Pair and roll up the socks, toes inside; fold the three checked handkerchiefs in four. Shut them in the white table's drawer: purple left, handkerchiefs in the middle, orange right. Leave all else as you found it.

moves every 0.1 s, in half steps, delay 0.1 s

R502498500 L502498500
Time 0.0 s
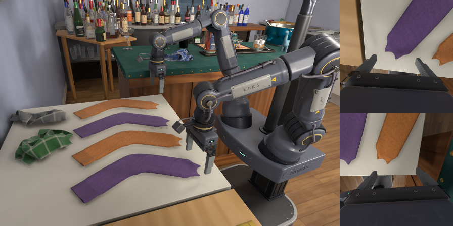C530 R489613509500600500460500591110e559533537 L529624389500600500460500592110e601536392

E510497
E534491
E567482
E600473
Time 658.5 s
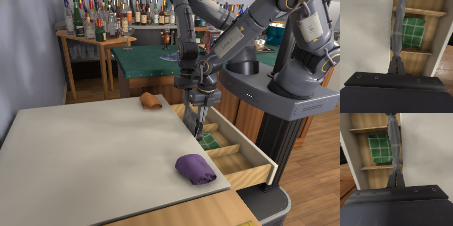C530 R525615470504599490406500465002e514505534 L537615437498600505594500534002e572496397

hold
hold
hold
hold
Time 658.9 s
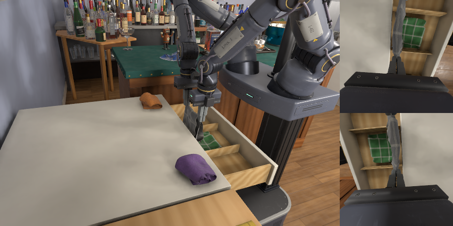C530 R525615470504599490406500465002e514505534 L537615437498600505594500534002e572496397

hold
hold
hold
hold
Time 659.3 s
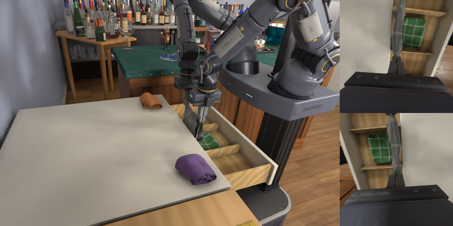C530 R525615470504599490406500465002e514505534 L537615437498600505594500534002e572496397

hold
R516492504 L514494508
R531486510 L529486513
R541482511 L539480517499500502500
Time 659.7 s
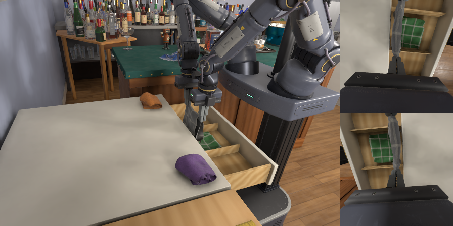C530 R528613471504599490406500465002e515503534 L539614438498600505594500534002e573494398

R541464511 L539464517
R528380506500502500500e555426547 L526382510
R516308504e588398578 L515308506
R515350506 L513350505
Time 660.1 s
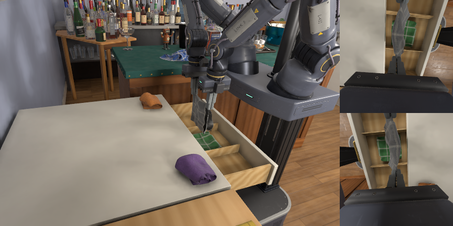C530 R533590472503599490406499466002e526488543 L545590441497600505594501534002e590480398

R507462503501498498500 L507462503
R494602498 L494602498e429550496
R495696496e406604415 L494696498e365594511
R503666499e428592425 L504666501e388584519
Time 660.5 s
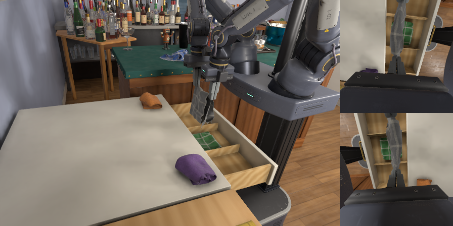C530 R533598473504599491406500466002e525489542 L545598441498600505594500534002e588482397

R506562502e475536469 L506562502
R505422504e532454534 L506422502
R504314501e583400581 L502314501
R506390502 L506388500
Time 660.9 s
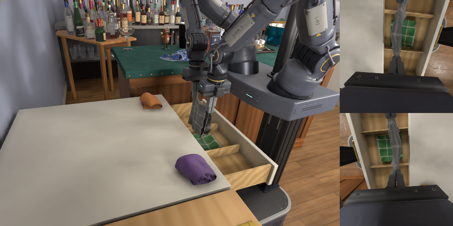C530 R533595473503599490406499466002e524490541 L545595441497600505594501535002e587482397

R504578500 L504578501
R495672496e420598423 L496674499
R498608499e454564452 L498610499
R503528503e487520489 L503528499
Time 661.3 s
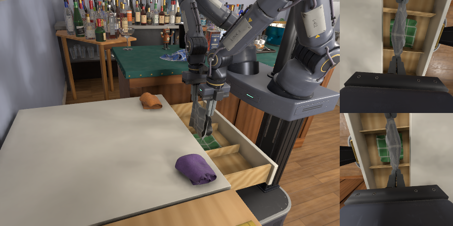C530 R533614472505599490406501466002e516501533 L544614441499600505594499534002e574492400

R499500504 L501498496
R491502501 L494500493
R492502499 L493502495
hold
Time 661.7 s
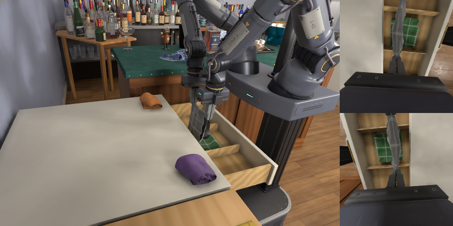C530 R532614473504599490406500466002e516501533 L544614440498600505594500534002e574493399

hold
hold
hold
hold
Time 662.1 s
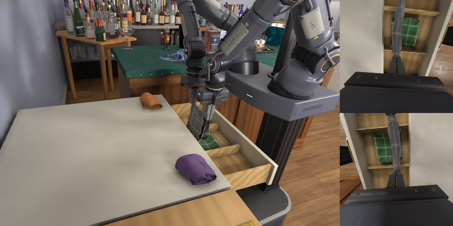C530 R532614473504599490406500466002e516501533 L544614440498600505594500534002e574493399

hold
hold
hold
hold
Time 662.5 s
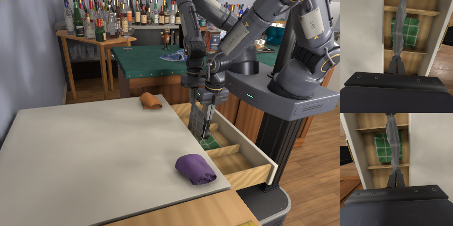C530 R532614473504599490406500466002e516501533 L544614440498600505594500534002e574493399

hold
hold
hold
hold
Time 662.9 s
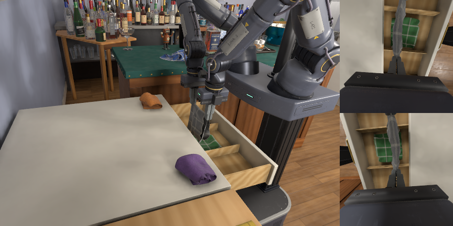C530 R532614473504599490406500466002e516501533 L544614440498600505594500534002e574493399

hold
hold
hold
hold
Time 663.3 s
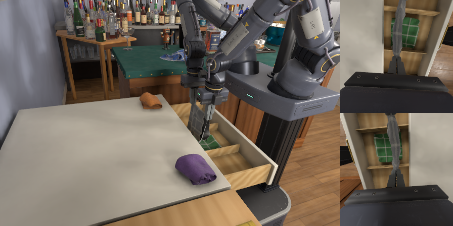C530 R532614473504599490406500466002e516501533 L544614440498600505594500534002e574493399

hold
hold
hold
hold
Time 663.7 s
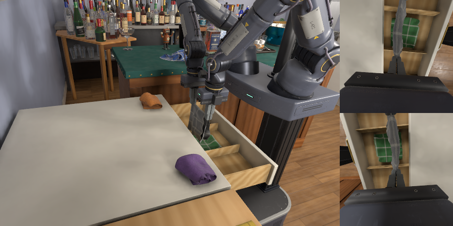C530 R532614473504599490406500466002e516501533 L544614440498600505594500534002e574493399

hold
hold
hold
R493500497 L493500497
R483500494 L483500494
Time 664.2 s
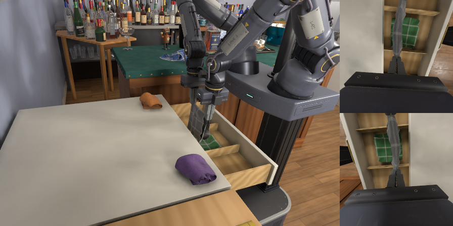C530 R532614473504599490406500466002e516502533 L544614440498600505594500534002e574493399

R474502490 L474502490
R470506489 L470506489
R474512490 L474512490
R483518494 L481518493
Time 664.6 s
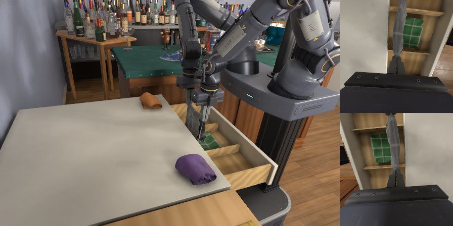C530 R526615470504599490406500466002e514504533 L538615437498600505594500534002e572496397

R491522496 L491522496
R496524499 L498524499
R502524501 L502524501
R506524502 L504526501
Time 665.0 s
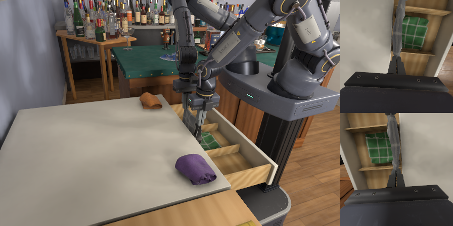C530 R524620470504599490406500466002e512508531 L536620437498600505594500534002e569500398

R510522502 L507524503
R513520505 L513522505
R521518508 L521518508
R527516508e495512492 L527514508
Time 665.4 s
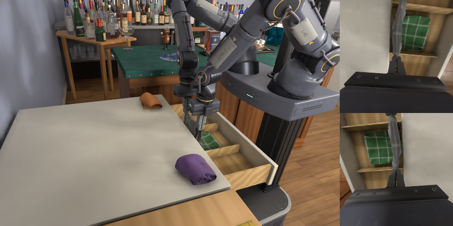C530 R525625470504599490406500466002e511510529 L537626437498600505594500534002e566502400

R530516511 L530514511
R528514511 L530514511e491504514
R530516511 L531518510
R528520511 L529520509
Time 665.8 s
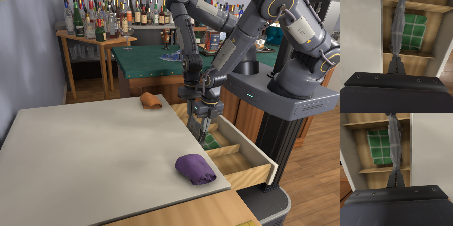C530 R531629472504599490406500466002e511512526 L543629440498600505594500534002e564502404

R528524511 L528522511
R527524508 L528524511
R527524508 L526526510
R524524509 L524524509
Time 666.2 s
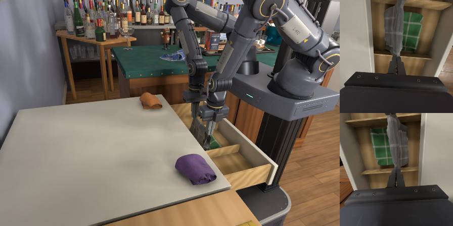C530 R537634475504599490406500466002e509517523 L549634442498600505594500534002e560504411

R526526510 L527526508
R526526510 L529526509
R526526510 L527526508
R526526510 L527526508
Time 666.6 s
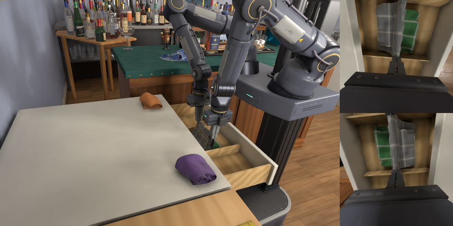C530 R542640476504599490406500466002e507524522 L554640444498600505594500534002e556508415

R527526508 L527526508
R525526507 L526526510
R524526509 L524526509
R526526510 L524526509
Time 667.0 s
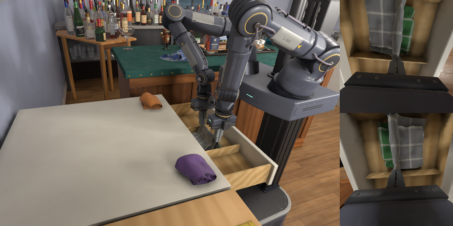C530 R547645478504599490406500466002e506530522 L559645445498600505594500534002e555515410

R524522509 L522522509
R522522509 L523522507
R521520508 L522520509
R521520508 L521520508
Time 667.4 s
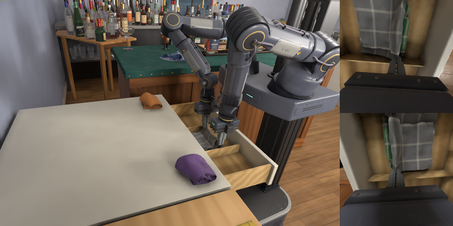C530 R552650480504599490406500466002e505539522 L564650447498600505594500534002e553525406

R517516506 L518516505
R513510505 L514510503
R507504503 L507504503
hold
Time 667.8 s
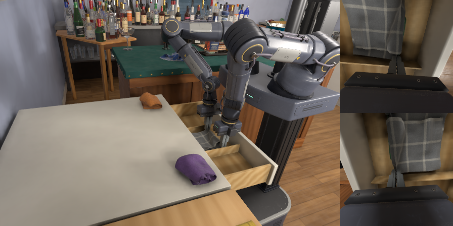C530 R555654481504599490406500466002e505545522 L567654448498600505594500534002e553531404

hold
hold
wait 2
R503500499500500500522 L502500501500500500522
hold
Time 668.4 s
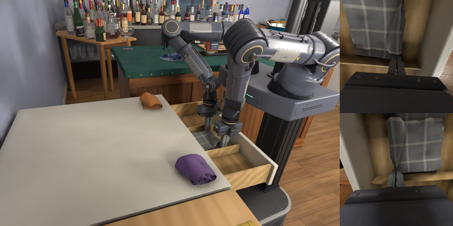C530 R555654481504599490406500466002e505545522 L567654448498600505594500534002e553531404

R502498501
hold
hold
hold
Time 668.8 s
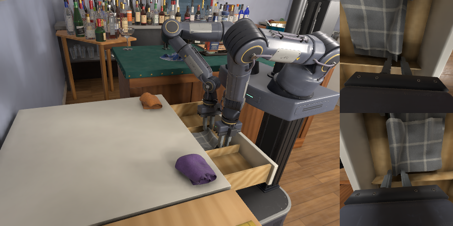C530 R555654481504599490406500466024e505545522 L567654448498600505594500534024e553532404

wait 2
R506498502 L507498503
R513496505 L513494505
R517488506 L516486504
R515478506 L514478503
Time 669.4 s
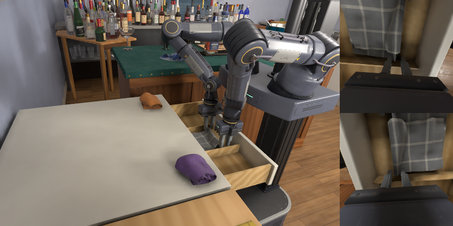C530 R557653482504599490406500466024e505546522 L569653449498600505594500534024e553531403

R508464501 L509466504e502462511
R503454499 L504454501e505444515
R498446499 L498446499e511434515
R492444499 L493444495e517426513
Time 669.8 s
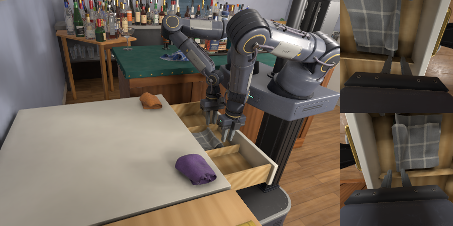C530 R558645482504599490406500466024e505541522 L570645449498600505594500534024e554525405

R476442495 L477442487e524412522
R459440491 L464440478e532400534
R449442489 L454442474498500499500e537400544
R446444490500502500500 L453442471e541414533
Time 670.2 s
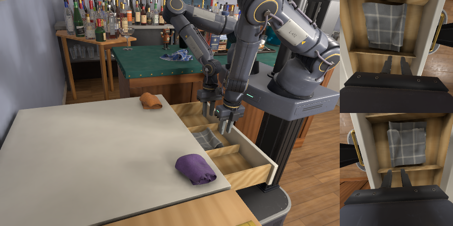C530 R550631481504599490406500466024e509518525 L563631445498600505594500534024e561501412

R448442495500512500500 L456440470502498501500
R451438500502524501503 L461436468504496501503
R453436506502534501500e533440549 L472432461502494501500
R453436510500538500504 L477430459502494501505
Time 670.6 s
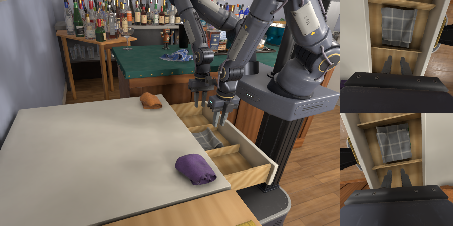C530 R538618480502600490402500481024e516502534 L554618438497600506593500537027e574490403

R458440516500538500500 L481434459502494501500
R459442519502536501500 L484440458502494501500
R461446524502538501500 L486450458502492501500
R469452527502538501500 L489462462502492501500
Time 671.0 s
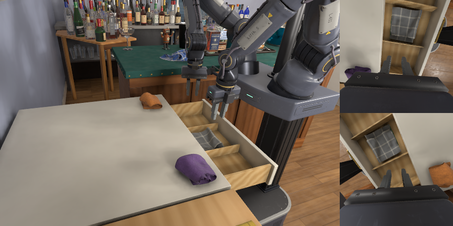C530 R530607484499600491400500506028e522494542 L550606430496600507591500541029e586485395

R476458529502536501500 L492476469502494501500
R479462533500536500503 L493484474502494501503
R482464536501538498500 L495490474502492501500
R483468532501534498500 L498490478500492500500
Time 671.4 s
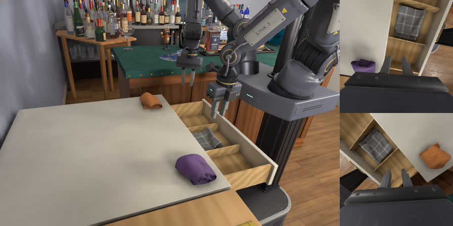C530 R524598490497600492406500533028e531485550 L548601423496600509589500546029e594483390

R490480520500522500500 L499494487
hold
hold
hold
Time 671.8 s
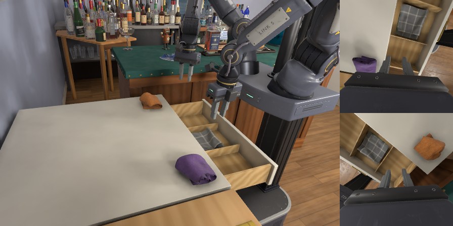C530 R522595494496600492411500545031e536482553 L548600420496600508588500548032e595483389

hold
hold
R492484516500516500500 L501494492501496503500
R483470532500532500503 L498492482501494503500
R481466540500536500500e539480526 L500492478502492501500
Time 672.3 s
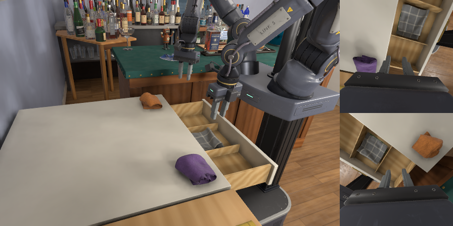C530 R520592497496600493417500555031e541479555 L547599419494599509587501550032e597483389

R481468540500536500500 L500492478500492500503
R478470541500538500500 L499492480500492500500
R480472542500538500504 L501494481502492501500
R482474540500538500500 L501494481502492501500
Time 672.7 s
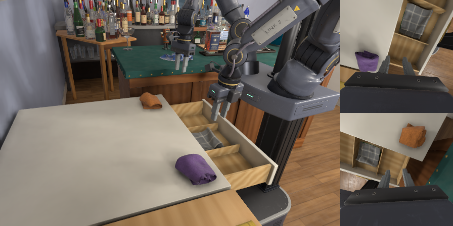C530 R516585506494600494435500576035e550475559 L547598414494599509583500555035e600482387

R482474542501538498500 L501494481501494503500
R479474543501538498500 L500494483501494503500
R479476543502538501500 L500496483500492500500
R482480542502536501500 L499496485500492500500
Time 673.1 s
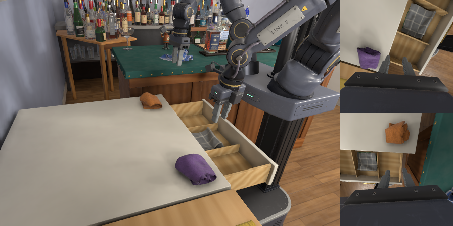C530 R511580515493600497460500591035e557471560 L547597410492599510580500560035e602482386

R482482540500536500503 L500496483502492501503
R484484543500538500500 L500494483502492501500
R484486541500538500500 L499494485500492500500
R482488540500538500500 L499496485499492502500
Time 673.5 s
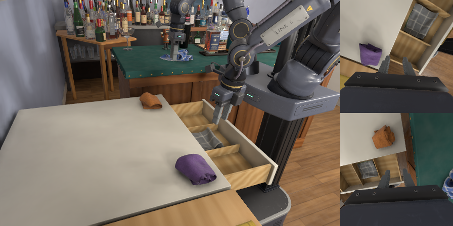C530 R507577524493600499487500599037e562469560 L546596407492599510577500564038e604482385

R483492539500536500500 L499496485501494503500
R485494539502536501500 L499496485502494501500
R487494540502536501500 L498496484500494500500
R487494540500538500500 L496496483500494500500
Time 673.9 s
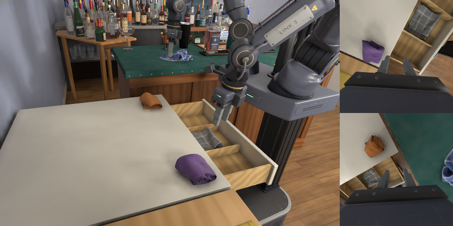C530 R503576532493600501514500599038e563469560 L545596403490599510573500568038e605482385

R489494541500538500500 L496496483501494503500
R490496539500536500500 L498496484501494503500
R491496540500536500500 L498494484
R491496541500538500500 L496494481500496500500
